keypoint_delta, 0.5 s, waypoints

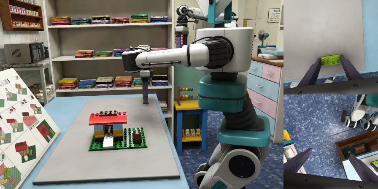R 248 141 1551, 0 100 0, -42 0 -91, 128. L 9 356 1275, 0 100 0, -4 0 100, 63. Base. Camera 1222, -1 25 97, 100 3 0

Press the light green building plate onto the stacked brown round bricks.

L499470486500500490500500510 B500500500
